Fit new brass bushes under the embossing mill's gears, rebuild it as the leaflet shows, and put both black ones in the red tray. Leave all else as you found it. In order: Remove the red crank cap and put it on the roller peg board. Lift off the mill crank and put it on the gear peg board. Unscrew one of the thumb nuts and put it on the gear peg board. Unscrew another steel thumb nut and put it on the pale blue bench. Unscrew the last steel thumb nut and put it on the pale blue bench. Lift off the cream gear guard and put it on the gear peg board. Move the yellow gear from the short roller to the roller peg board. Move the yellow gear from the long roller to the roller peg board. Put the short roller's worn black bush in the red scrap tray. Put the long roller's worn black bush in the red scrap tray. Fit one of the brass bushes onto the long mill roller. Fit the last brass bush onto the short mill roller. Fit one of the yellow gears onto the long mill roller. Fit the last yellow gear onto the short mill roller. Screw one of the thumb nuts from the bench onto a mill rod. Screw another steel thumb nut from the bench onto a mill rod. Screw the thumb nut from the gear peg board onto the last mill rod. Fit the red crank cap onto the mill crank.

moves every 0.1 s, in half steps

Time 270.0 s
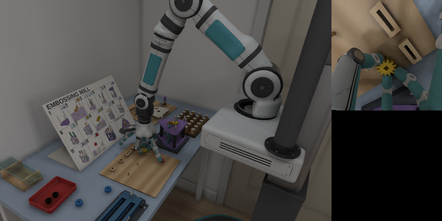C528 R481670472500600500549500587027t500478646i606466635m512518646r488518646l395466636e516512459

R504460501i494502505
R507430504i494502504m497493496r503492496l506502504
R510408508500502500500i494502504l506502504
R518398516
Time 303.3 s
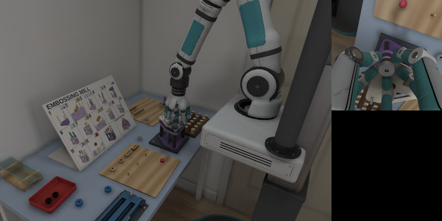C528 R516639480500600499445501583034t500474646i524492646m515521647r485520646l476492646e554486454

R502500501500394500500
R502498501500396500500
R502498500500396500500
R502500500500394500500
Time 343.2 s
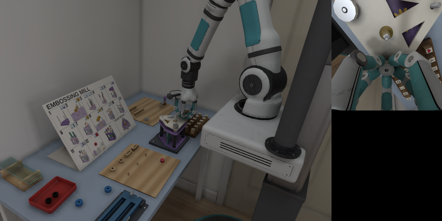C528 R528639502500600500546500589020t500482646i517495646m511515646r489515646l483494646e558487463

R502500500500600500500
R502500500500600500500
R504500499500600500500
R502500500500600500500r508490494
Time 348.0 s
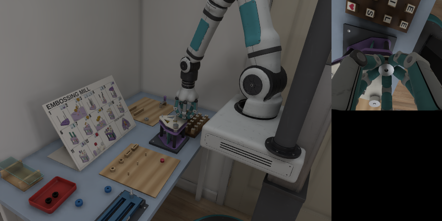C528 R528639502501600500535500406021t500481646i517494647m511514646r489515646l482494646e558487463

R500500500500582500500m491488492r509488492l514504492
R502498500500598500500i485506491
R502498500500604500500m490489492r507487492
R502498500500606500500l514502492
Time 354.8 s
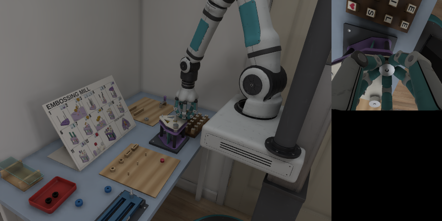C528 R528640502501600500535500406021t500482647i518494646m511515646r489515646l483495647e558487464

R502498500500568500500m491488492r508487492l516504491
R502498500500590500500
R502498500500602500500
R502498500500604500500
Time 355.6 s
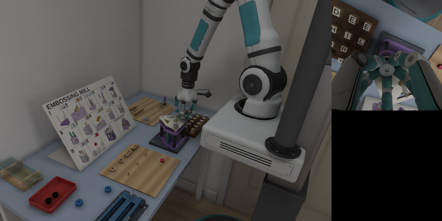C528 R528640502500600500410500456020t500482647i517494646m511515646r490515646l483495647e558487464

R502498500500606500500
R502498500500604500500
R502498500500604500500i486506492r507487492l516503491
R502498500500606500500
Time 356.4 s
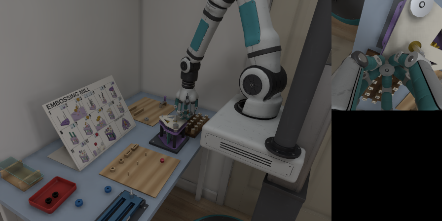C528 R528640502500600500449500586020t500482647i518495646m511515646r489515646l483494647e558487464

R502498500500606502500
R502498500500604500500
R502498500500600500500
R502498500500600500500
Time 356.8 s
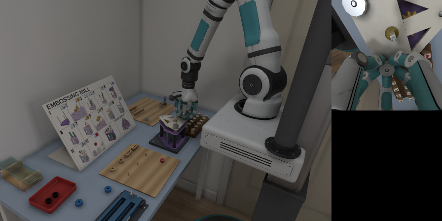C528 R528640502500600500534500594020t500482647i518495646m511515646r489515646l483494647e558487464

R502498500500600500500
R502498500500600500500
R502498500500600500500
R502498500500600500500
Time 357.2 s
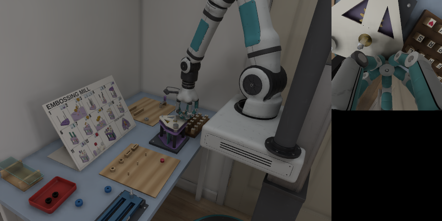C528 R528640502500600500589500545020t500482647i518495646m511515646r489515646l483494647e558487464

R502498500502600500500
R502498500502602500500
R502498500500602502500
R502498501500598502500t500509495i488504494m493491494r505490494l513504493
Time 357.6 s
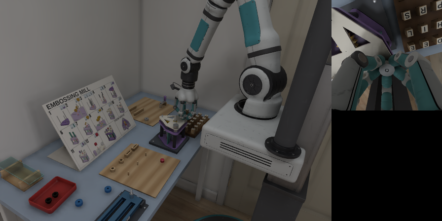C528 R528640502500600501596500470020t500482647i518495646m511515646r489515646l483494647e558487464

R502498501500582500500t500503499i495502498m497496498r502496498l505501498
R502498500500560500500t500499500i501500500m501500500r500501500l501500500
R502498500500516500500m501501500l500499500
R502498500500468500500i501500500l500500499
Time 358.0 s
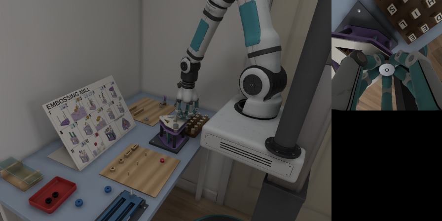C528 R528640502500600501581500442024t500480647i519494647m512516646r489516646l482494648e558487464

R502500500500432500500t500499499r499500499l499500499
R502500500500410500500t500498499i502499499m501502499r498502499l498500499
R502498500500400500500t500494500i505498500m503504500r497505500l494498500
R502498501500400500500t500496500m503504500l495499500
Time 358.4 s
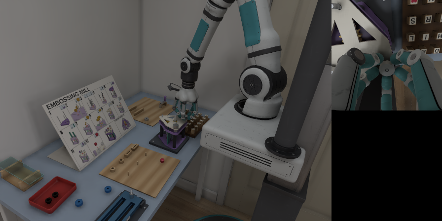C528 R528640502500600501600500510031t500476646i522493646m514519646r486519646l478493647e558487464

R502498501500400500500i503499500r499502501
R502500500500400500500m500501501l499500500
R502500500500400500500
R502498500500400500500
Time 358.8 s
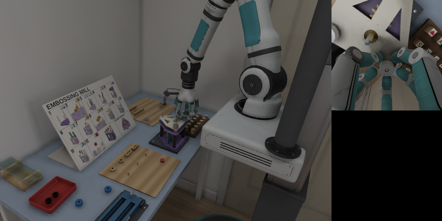C528 R528640502500600501573500569034t500475646i524493646m515521647r486520647l476492647e558487464

R502498500500400500500
R502498500500400500500
R502498500498400500500
R502498500498398500500
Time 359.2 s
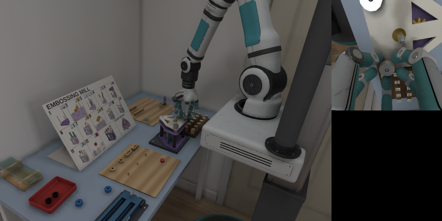C528 R528640502500600500496500600033t500475646i524493646m514520647r486520647l476492647e558487464

R502500500500396500500
R502500500500394500500
R502500500500394500500
R502498501500396500500
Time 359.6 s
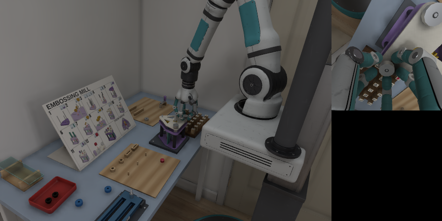C528 R528640502500600500432500574033t500475646i524493646m514520647r486520647l476492647e558487464

R502498500500396500500
R502498500500396500500
R502500500500394500500
R502500500500394500500
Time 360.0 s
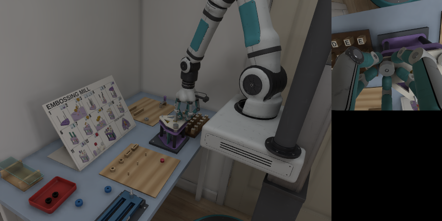C528 R528640502500600500400500493033t500475646i524493646m514520647r486520647l476492647e558488464

R502498500500396500500
R502498500500396500500
R502498500500394500500
R500498500500394500500
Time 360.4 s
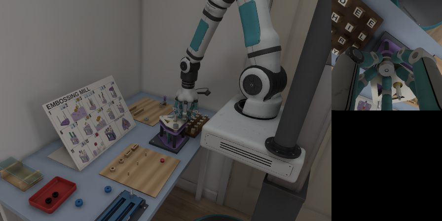C528 R528640502501600500435500424033t500475646i524493646m514520647r486520647l476492647e558488464

R502498500500396500500
R502500500500396500500
R502500500500396500500
R502498500500400500500t500501500i499500500m499497499r501498500l502501500
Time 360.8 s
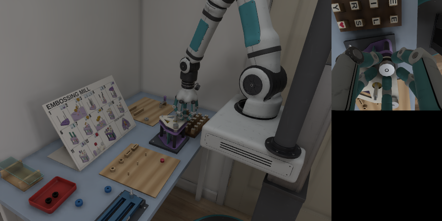C528 R528640502501600500508500400033t500475646i524493646m514520647r486520647l476492647e558488464

R502498500500418500500t500504500i496501500m497495499r503496500l505501500
R502498500500440500500m497495500r503496500
R502500500500470500500t500504500i496501500m497496500r503496500l505502500
Rt500504500i496501500m497496500r503496500l505502500
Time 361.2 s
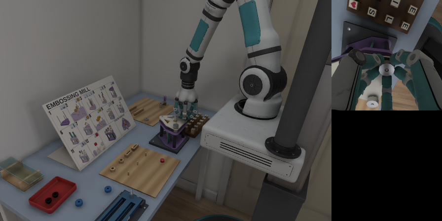C528 R528640502501600501543500410024t500480646i520494646m512516647r489516647l481494647e558487464

Rt500504500i496501500m499500500r503495500l505502500
R502498501500500502500t500499500i495501500r500500499l500500499
Rt500503498i496501498m496495497r503495497l506502497
Rt500507496i491503494m492489493r507490493l512504493
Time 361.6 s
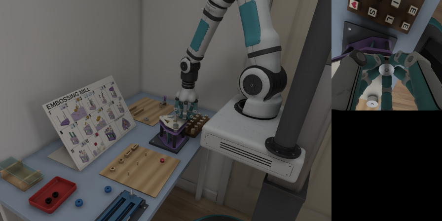C528 R528640502500600501544501410022t500480646i518494647m511515647r489515647l482494647e558487464

R502500500500506500500t500511494i486504491m490485490r511485490l517506490
R502498500500526500500m491486491
R502498501500550500500t500510495i487505493m490487492
R502498501500576500500
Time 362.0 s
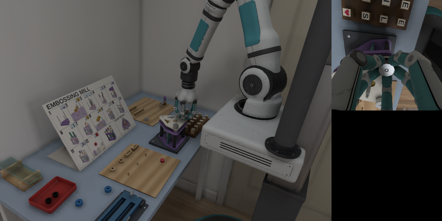C528 R528640502501600500518500402020t500481646i517494646m511514646r490515647l483495646e558487464

R502498501500596500500l516504492
R502498501500604500500
R502498500500604500500
R502498500500604500500
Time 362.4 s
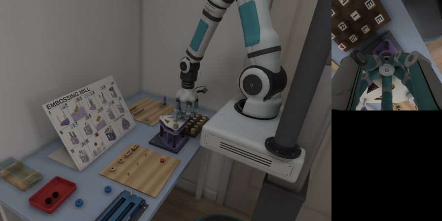C528 R528640502501600500452500412020t500481646i518494646m511514647r490515646l483494647e558488464

R502498500500606500500
R504498499500606500500
R504498499500606500500
R504498499500606500500
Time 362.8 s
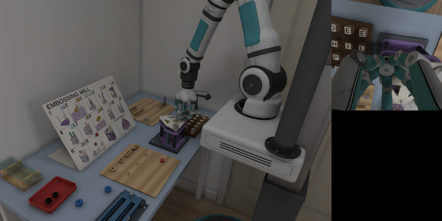C528 R528640502500600500401500483020t500481646i518494646m511514647r490515646l483494647e558488464

R504498499500604500500
R502498500500604500500
R502498500500606500500i487506492m489488491r509487491l516504491
R502498500500606500500
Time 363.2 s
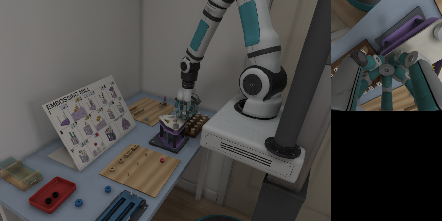C528 R528640502500600500419500559020t500481646i518494646m511514647r490515646l483494647e558488464

R502498500500604500500
R502498500500604500500
R502498500500606502500
R502498500500606502500
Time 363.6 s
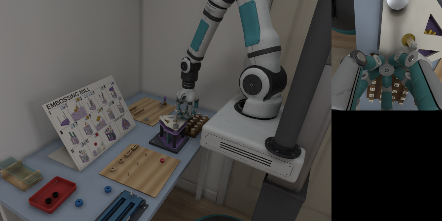C528 R528640502499600500485500599020t500481646i518494646m511514647r490514646l483494647e558488464

R502498500500602500500
R502498500500600500500
R502498500500600500500
R502498500500600500500
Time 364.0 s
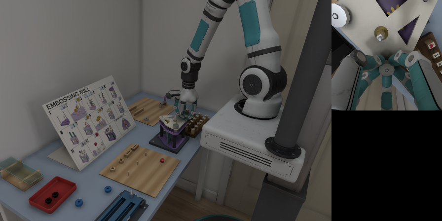C528 R528640502500600500558500582020t500481646i518494646m511514647r490514646l483494647e558488464

R502498500500600500500
R502498500500600500500
R500498500500600500500
R500498500500602500500
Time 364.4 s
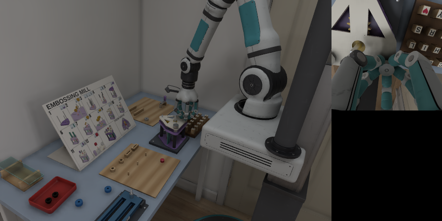C528 R528640502500600500598500520020t500481646i518494646m511515647r490514646l483494647e558488464

R502498500502602500500
R502498500502600500500l516506491
R502498500500592502500t500506497i492504496m493492495r506492495l510504495
R502498500500576502500t500501499i499501499m499499499r501499499l502500499
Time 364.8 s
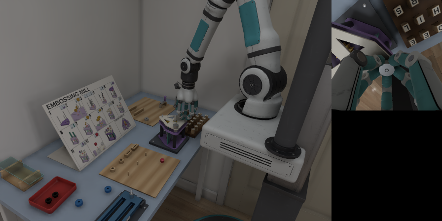C528 R528640502500600500590500457020t500481646i518494646m511515647r490515647l483495647e558488464

R502498500500544500500t500499500i501500500m500501500r499500500l500499500
R502498500500496500500r499500500l500499500
R502498500500452500500t500499500m500500499r499500500l499499500
R502498500500422500500i501500500m500500499r500501500
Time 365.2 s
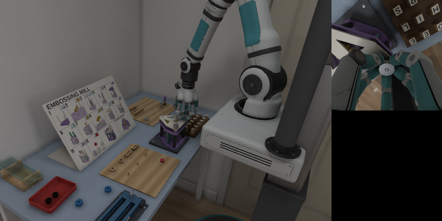C528 R528640502500600500592500462024t500479646i520494646m511516647r488516647l481493647e558487464

R502500500500406500500t500496499i504498499m503503499r498503499l496499499
R502500500500400500500m503503500
R502498500500400500500t500498500i502499500r498503500
R502498501500400500500m502502501l497500501
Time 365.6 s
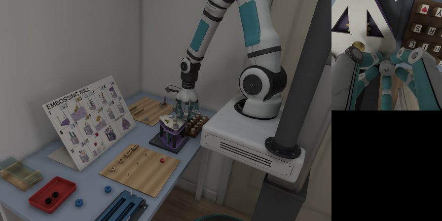C528 R528640502500600500597500526031t500476645i523493645m514519646r486518646l478492646e558487464

R502498501500400500500t500500501i501500501m501501500r499502500l498500500
R500500500500400500500t500499501
R502500500500400500500
R502498500500400500500
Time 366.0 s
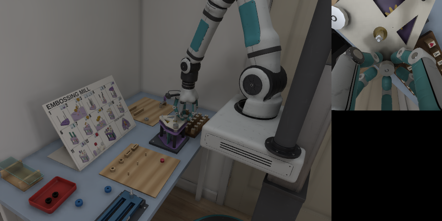C528 R528640502500600500544500590033t500475647i523493646m515520646r485520646l476492646e558488464

R502498500498400500500
R502498500498398500500
R502500500500396500500
R502500500500396500500
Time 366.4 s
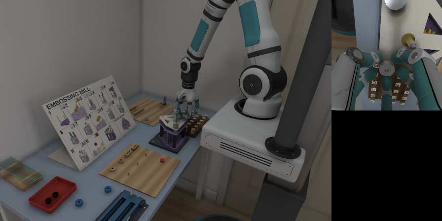C528 R528640502500600500468500595033t500475647i523493646m515520646r485520646l476492646e558488464

R502498500500396500500
R502498501500396500500
R502498500500394500500
R502500500500394500500
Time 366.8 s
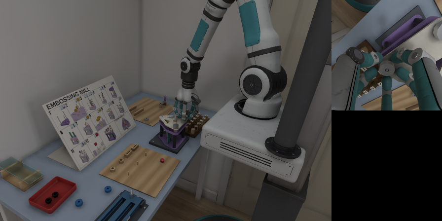C528 R528640502500600500410500543033t500475647i523493646m515520646r485520646l476492646e558488464

R502500500500396500500
R502498500500396500500
R502498500500394500500
R502498500500394500500
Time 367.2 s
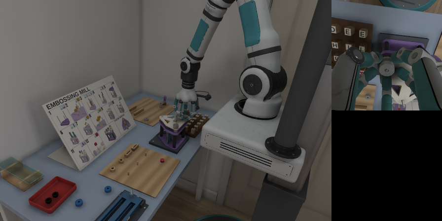C528 R528640502500600500406500466033t500475647i523493646m515520646r485520646l476492646e558488464

R502500500500396500500
R502500500500396500500
R502498500500394500500
R502498500500394500500
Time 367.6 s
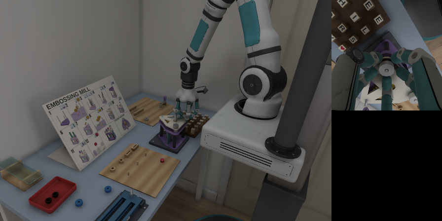C528 R528640502501600500459500409033t500475647i523493646m515520646r485520646l476492646e558488464

R502498500500396500500
R502500500500396500500
R502498500500406500500t500504500i497501500m498498500r502498500l503501500
R502498500500426500500t500505500i496501500m497497500r502497500l504502500
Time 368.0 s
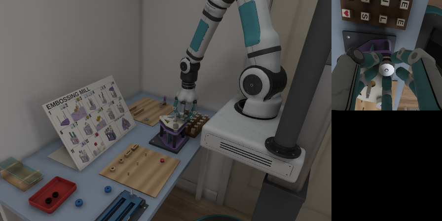C528 R528640502501600500530500405031t500477647i522493647m514519646r486520646l477492647e558488464

R502498500500452500500t500505500i495501500m497497500r502496500l504502500
Rt500505500i495501500m497496500r502496500l505502500
Rt500501500i495502500m497496500r503496500l505501500
Ri499500500m497496500r503496500l505501500
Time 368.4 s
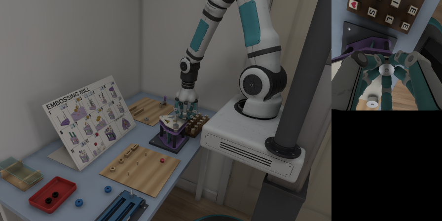C528 R528640502501600500543500410023t500480647i518494647m511516647r488516647l481494647e558487464

R502500500500500500500t500503499i498501499m499499499r501499499l502500499
R502500500500512500500t500510496i490503494m495492495r505493495l510503494
R502500500500534500500t500516492i480507488m489485489r511486489l519506488
R502500500500560500500t500518489i477508485m486481485r513482486l522507485
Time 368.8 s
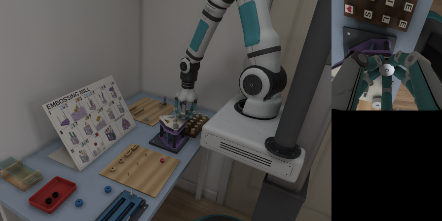C528 R528640502501600500533500405020t500482647i518494646m511515646r489515646l483495646e558488464

R502498500500586500500l522506486
R502498500500602500500t500518490i476507485m486480485r513481486l523506486
R502498500500606502500t500519489i475508483m485479483r514479484l525506484
R502498500500606502500
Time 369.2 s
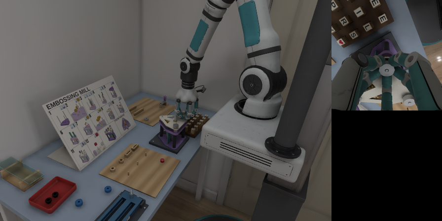C528 R528640502500600500453500411019t500482646i517495646m511514646r490515645l483495646e558488464

R502498500500606500500
R502498500500606500500r514480485
R502498500500606500500
R502498500500606500500
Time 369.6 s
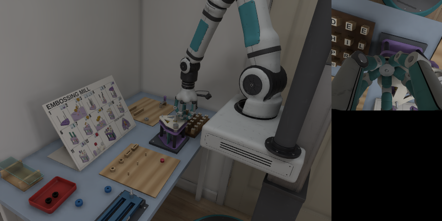C528 R528640502501600500404500472019t500482646i517495646m510515646r490514645l483495646e558488464

R502498500500606500500
R502498500500606500500
R502498500500606500500i474506483
R502498500500594502500
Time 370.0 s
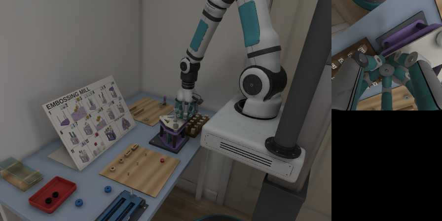C528 R528640502500600499413501549019t500482646i517495646m510514646r490514645l483495646e558488464

R502498500500574502500
R502498500500558500500
R502498500500548500500
R502498500500546500500
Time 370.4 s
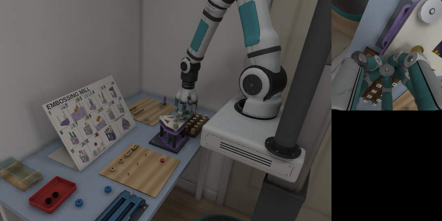C528 R528640502500600500441500581019t500482646i517494646m511514646r490515645l483496646e558488464

R502498500500546500500
R502498500500546500500i475509483m484480484r512479485l525504484
R502498500500546500500
R502498500500546500500i476511483m482481484r510478485l526502484
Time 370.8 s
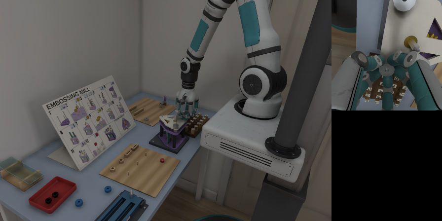C528 R528640502500600499473501596019t500482646i516493646m512513646r491515645l483497646e558488465

R502498500500544502500
R502498500500544502500
R502498500500546500500
R502498500500540500500
